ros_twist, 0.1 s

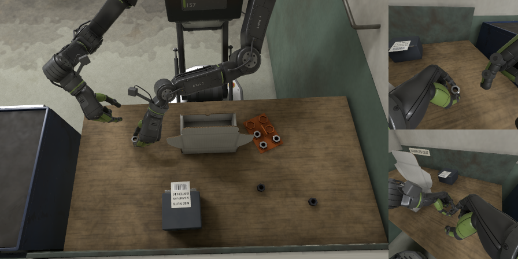R 469 -313 971, -13 58 -80, 98 18 -3, 22, tips 15 21 125, 15 72 125, 6 43 74, -10 40 66, -22 39 60. L 536 -269 881, 2 -60 -80, -100 -4 0, 9, tips 15 -29 124, 15 -63 125, 7 -43 71, -10 -40 63, -21 -39 57. Base. Camera 888 -31 1774, -39 -3 -92, 2 100 -4

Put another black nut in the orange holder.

right_twist: {linear: {x: 0.000, y: 0.004, z: 0.001}, angular: {x: 0.00, y: 0.00, z: 0.00}}
right_gripper: {position: 0.022}
right_thumb: {thumb_x: 0.000, thumb_y: 0.000, thumb_z: 0.000}
right_index: {index_x: 0.000, index_y: 0.000, index_z: 0.000}
right_middle: {middle_x: 0.000, middle_y: 0.000, middle_z: 0.000}
right_ring: {ring_x: 0.000, ring_y: 0.000, ring_z: 0.000}
right_little: {little_x: 0.000, little_y: 0.000, little_z: 0.000}
left_twist: {linear: {x: -0.046, y: 0.166, z: 0.118}, angular: {x: -0.23, y: 0.27, z: 0.32}}
left_gripper: {position: 0.000}
left_thumb: {thumb_x: -0.002, thumb_y: 0.014, thumb_z: 0.005}
left_index: {index_x: -0.001, index_y: -0.016, index_z: 0.000}
left_middle: {middle_x: 0.000, middle_y: 0.000, middle_z: -0.011}
left_ring: {ring_x: 0.000, ring_y: 0.000, ring_z: -0.010}
left_little: {little_x: 0.000, little_y: 0.000, little_z: 0.000}
cmd_vel: {linear: {x: 0.000, y: 0.000}, angular: {z: 0.00}}
